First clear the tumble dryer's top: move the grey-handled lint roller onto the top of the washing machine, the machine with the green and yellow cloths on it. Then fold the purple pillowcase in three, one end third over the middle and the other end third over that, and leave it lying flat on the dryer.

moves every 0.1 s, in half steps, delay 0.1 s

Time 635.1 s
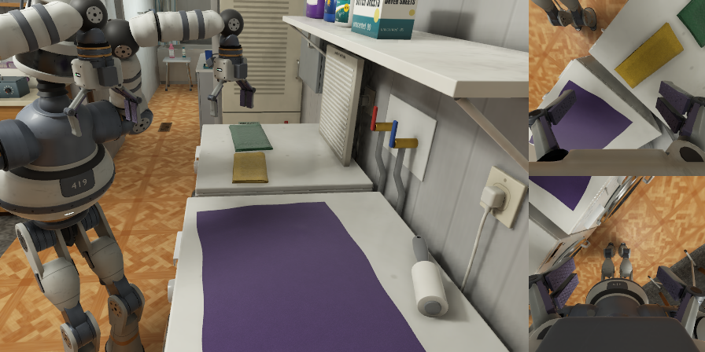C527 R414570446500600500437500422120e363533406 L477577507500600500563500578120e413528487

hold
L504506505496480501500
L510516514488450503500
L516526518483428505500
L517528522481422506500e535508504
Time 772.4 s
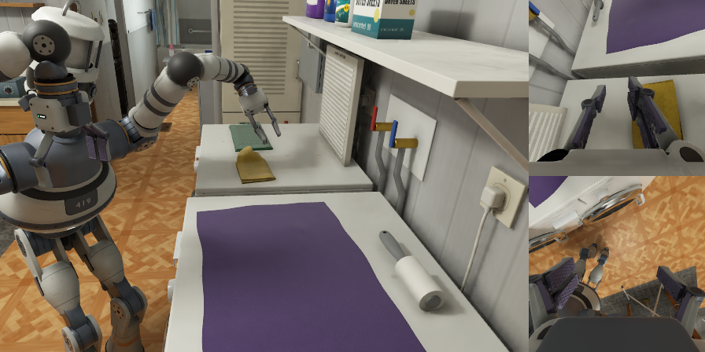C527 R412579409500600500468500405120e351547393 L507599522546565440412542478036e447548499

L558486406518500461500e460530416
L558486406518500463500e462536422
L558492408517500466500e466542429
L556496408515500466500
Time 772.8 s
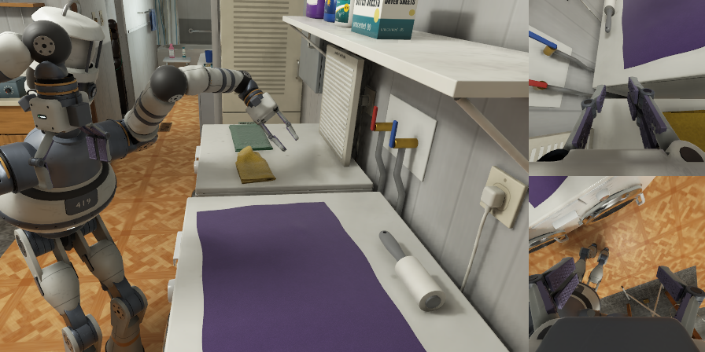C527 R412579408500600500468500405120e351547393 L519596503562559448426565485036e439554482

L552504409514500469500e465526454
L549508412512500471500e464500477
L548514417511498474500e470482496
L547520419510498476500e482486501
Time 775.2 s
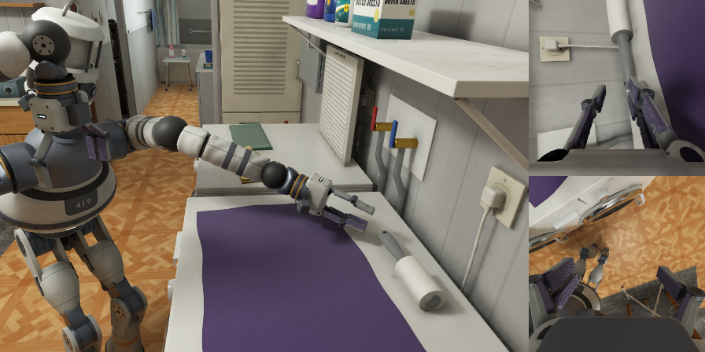C527 R412579409500600500468500405120e351547393 L559617433588525460477597510036e445582468

L529534485
L527520486
L528510488e532532524
L530508487e535532533
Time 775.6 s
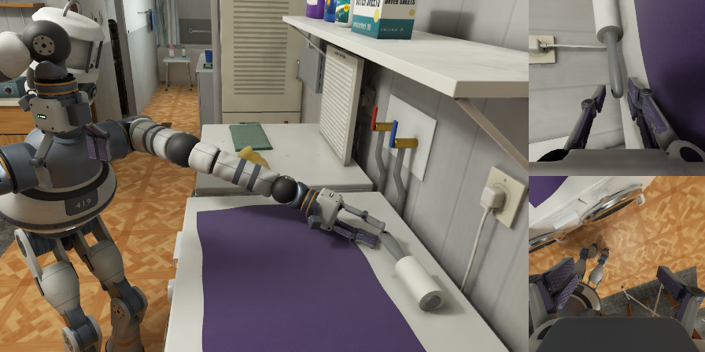C527 R412579409500600500468500405120e351547393 L565624430588524460478597510036e451592470

L529512485502500501500e544532543
L529510485
L521502494499500498500
L515496502
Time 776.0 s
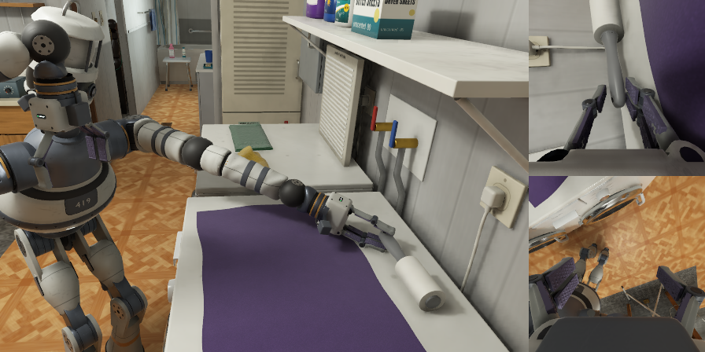C527 R411579409500600500468500405120e351547393 L570625427588526461477597511034e460598479

hold
hold
hold
L501502502500500500464
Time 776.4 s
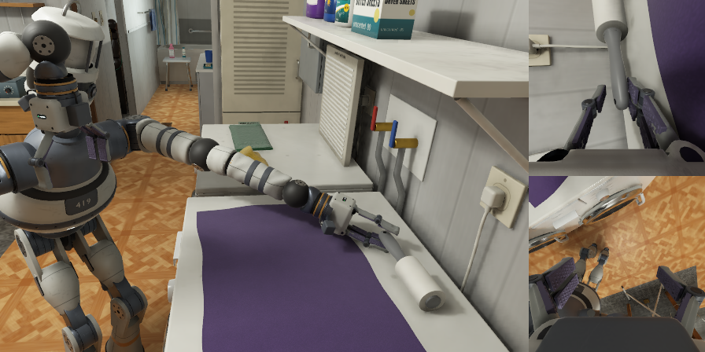C527 R412579409500600500468500405120e351547393 L571624427589524460478597510035e462600481

hold
hold
hold
hold
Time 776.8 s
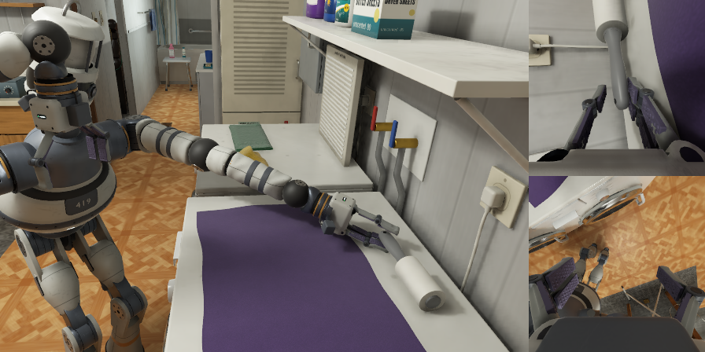C527 R412579409500600500468500405120e351547393 L571625427589524460478597510028e461600481

L499500498
hold
L500500500
hold
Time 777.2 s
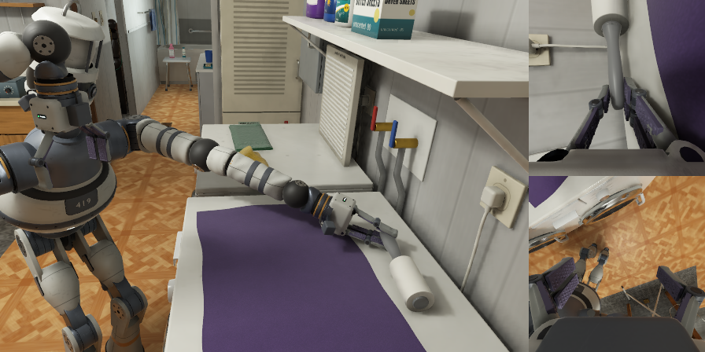C527 R412579409500600500468500405120e351547393 L571625427589524460478597510020e462600481

hold
L490484503501500502500
L481466508
L470448519
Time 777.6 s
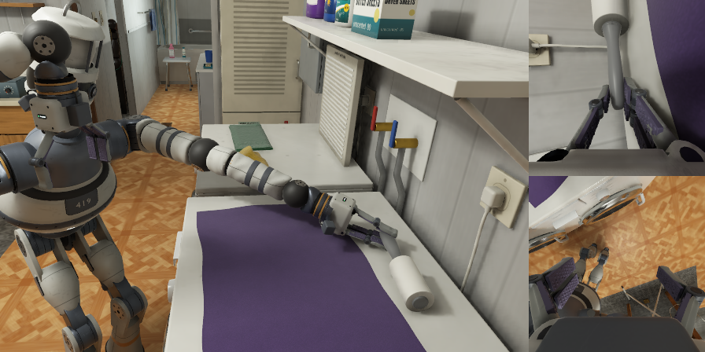C527 R412579409500600500468500405120e351547393 L571624427588525460478597510020e461598480

L464446532
L459446537
L461452537
L474470524
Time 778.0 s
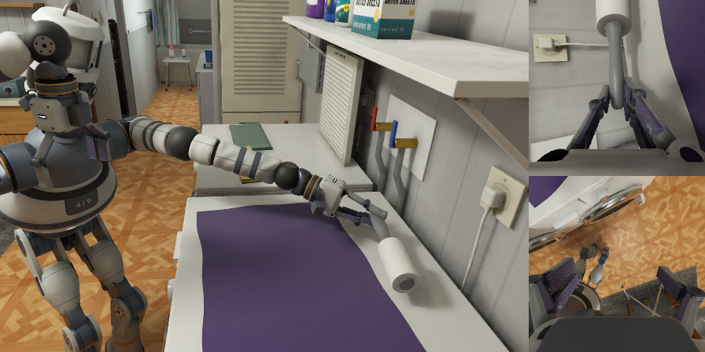C527 R412579409500600500468500405120e351547393 L564614432588525460478597511019e449586470

hold
hold
L499500498498500499500
hold
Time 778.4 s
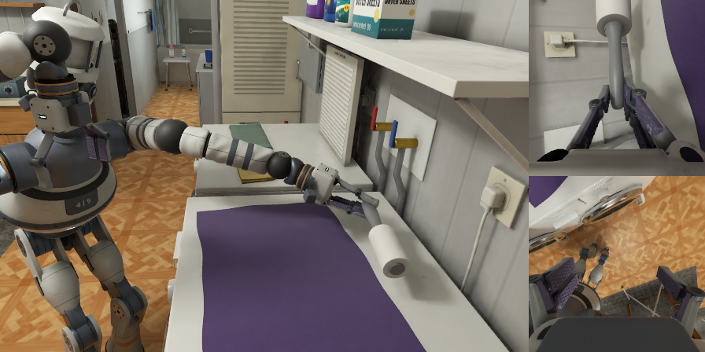C527 R412579409500600500468500405120e351547393 L561610436588525461477597511019e444582468

hold
hold
hold
L488496545499498502500e490472503
L476494588497498505500e484446509
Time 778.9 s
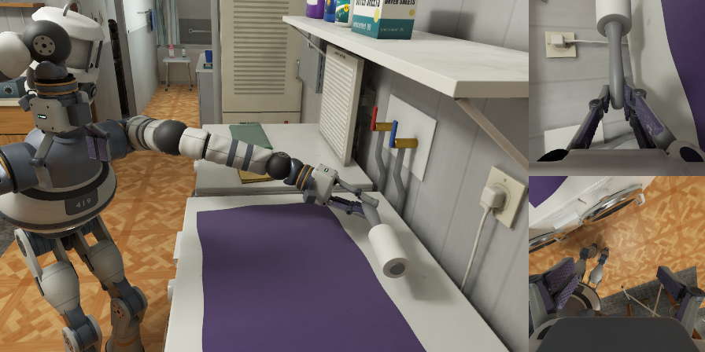C527 R412579409500600500468500405120e351547393 L561610436588524460478597510019e444583467

L471492613497498505500e486440515
L473492614497496505500
L475496614500496506500
L478496617499496504500
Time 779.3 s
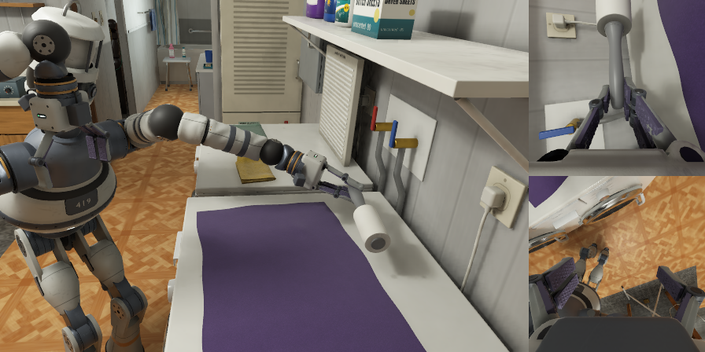C527 R412579409500600500468500405120e351547393 L556609455588526461475596509019e441573469

L481496618497496505500
L485500617497494505500
L487500617497494505500
L487502619497496505500
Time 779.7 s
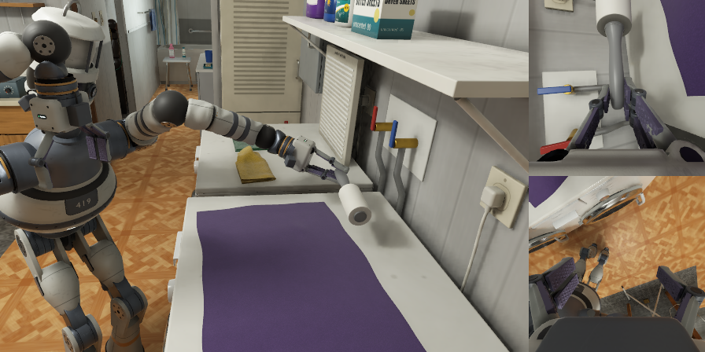C527 R412579409500600500468500405120e351547393 L551608478588529462472596508019e443566475

L485502619497498505500e535486546
L485502619497496505500e536492546
L487500617497496505500e534488552
L487500619497496505500e536486564
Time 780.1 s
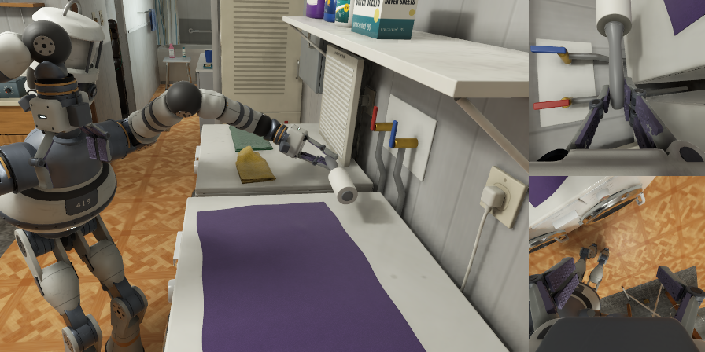C527 R412579409500600500468500405120e351547393 L548609502588532464468595506019e450563484

L487502619497496505500
L487502619497496505500
L487500617497496505500
L486502615497496505500
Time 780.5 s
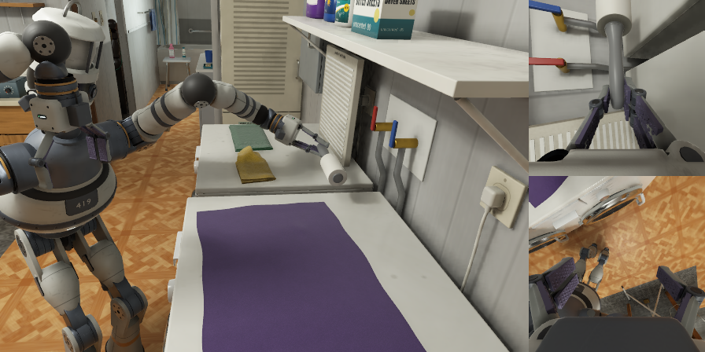C527 R412579409500600500468500405120e351547393 L546609526587534465465594505019e457560499

L486502615e527504576
L485506613499496502500e533524568
L487520604499496502500e535538561
L489536591e531540562
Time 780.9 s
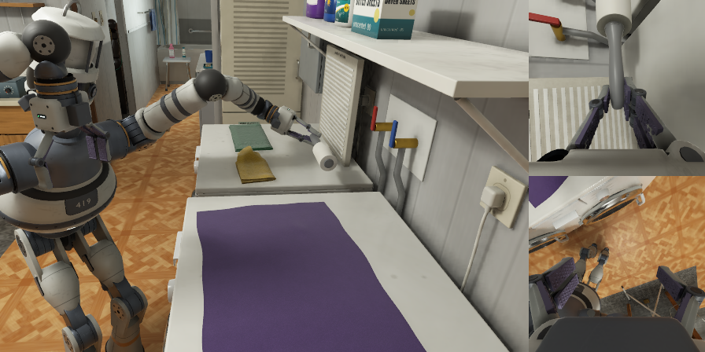C527 R412579409500600500468500405120e351547393 L543609549586537466462592503019e463561515

L491548576
L491554561
L494550537
L497538518
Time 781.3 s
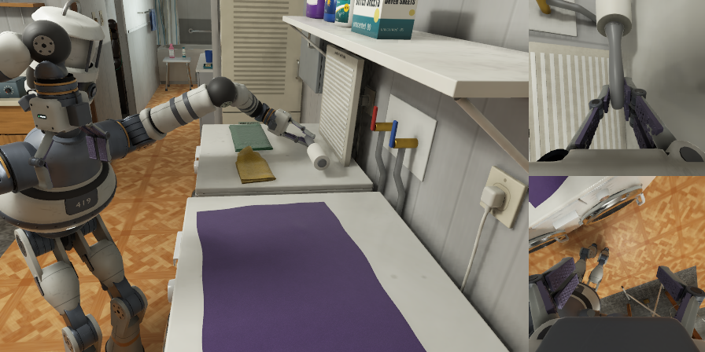C527 R412579409500600500468500405120e351547393 L541618565587537466461592503019e469569528

L499520504
L498506501
hold
hold
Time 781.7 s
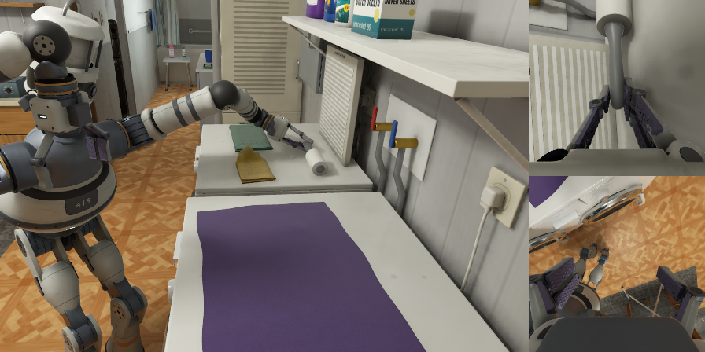C527 R412579409500600500468500405120e351547393 L541623568587537467461592503019e470571530

L500500500498500501500
hold
hold
L500498500500500500516
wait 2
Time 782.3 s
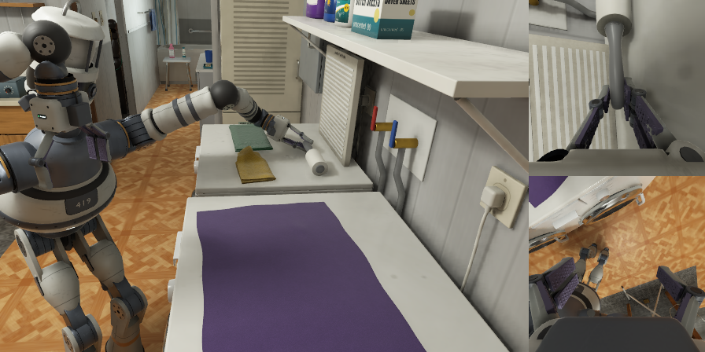C527 R412579409500600500468500405120e351547393 L540623568587538467461592503019e470571530

hold
hold
hold
hold
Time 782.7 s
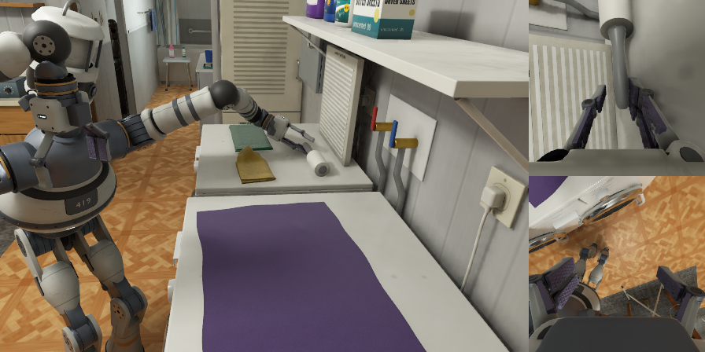C527 R412579409500600500468500405120e351547393 L540623568587538467461592502035e469571530

hold
hold
hold
hold
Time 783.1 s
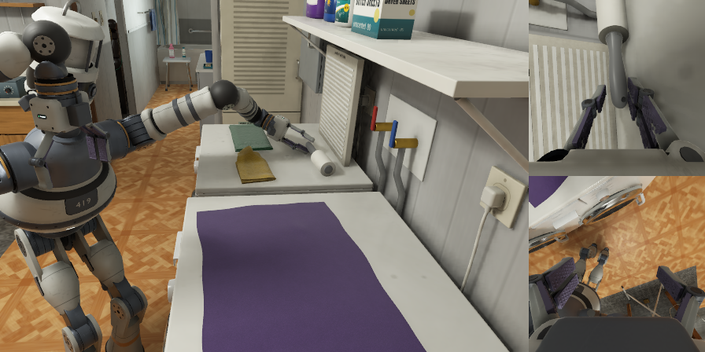C527 R412579409500600500468500405120e351547393 L540623568587538467461592502035e469571530

L487500504
L472500510
L460494514
L457484517e494490502
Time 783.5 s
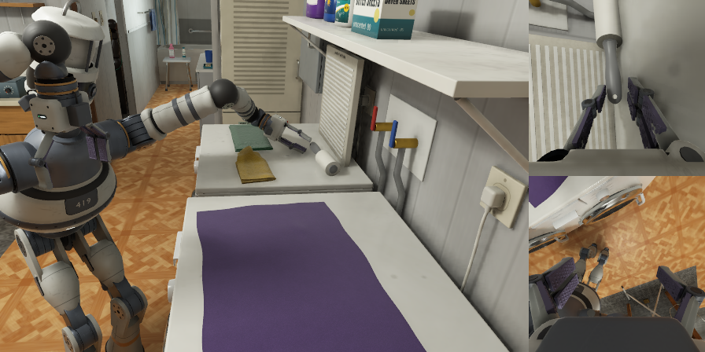C527 R412579409500600500468500405120e351547393 L537623569587537467461592502035e469570531

L453462518e491482498
L451442519e486472496
L458420514e479462494
L470416511e479462492
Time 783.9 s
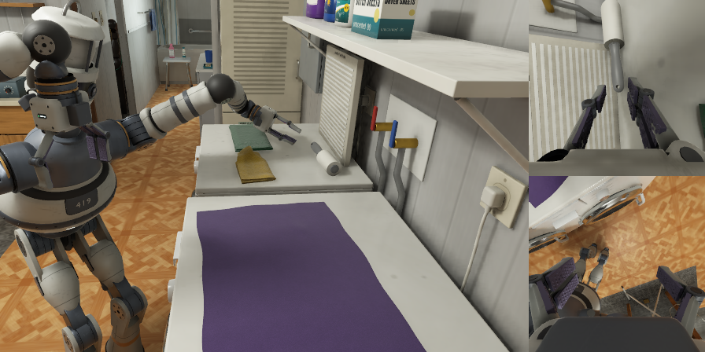C527 R412579409500600500468500405120e351547393 L527614573587538467461592502035e467567531

L483440507
hold
hold
hold
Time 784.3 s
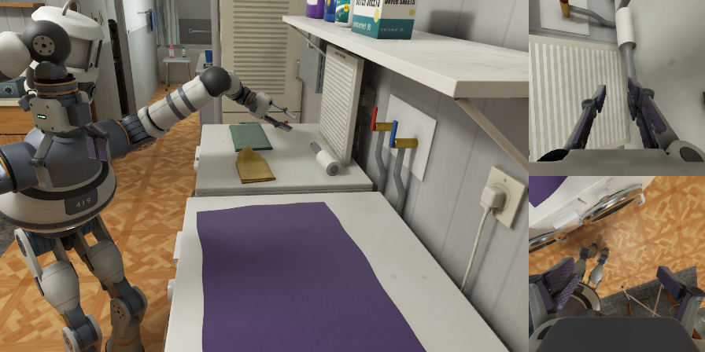C527 R412579409500600500468500405120e351547393 L524605574587538467461592502035e464561530

hold
hold
hold
hold
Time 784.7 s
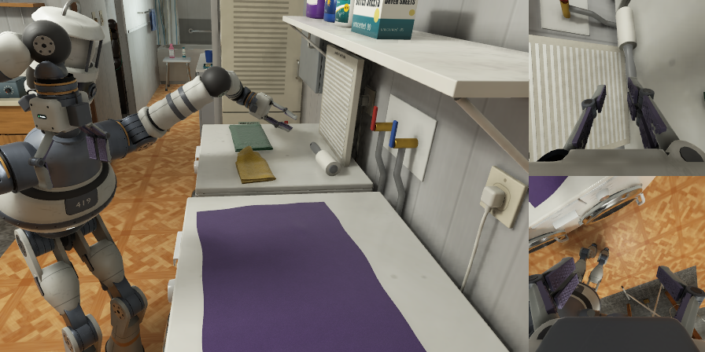C527 R412579409500600500468500405120e351547393 L524605574587538467461592502035e464561530

hold
hold
hold
L491468484
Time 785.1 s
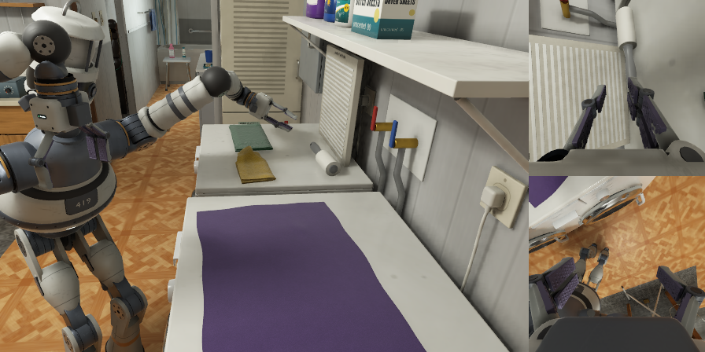C527 R412579409500600500468500405120e351547393 L524605574587538467461592502035e464561530

L481438464501500502500
L471432444500500508500e474466433
L466450433498498515500e473474423
L463468423496498522500e473482416
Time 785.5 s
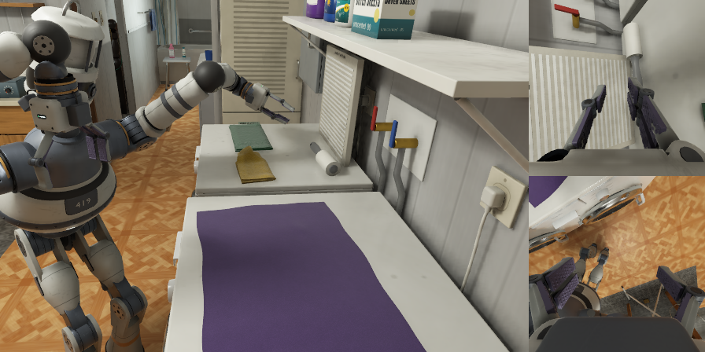C527 R412579409500600500468500405120e351547393 L520594566585541468457590502035e461556522

L461478418495500525500e471488415
L460482416495500526500e467494418
L464486421497500526500e467498424
L476490447499500517500
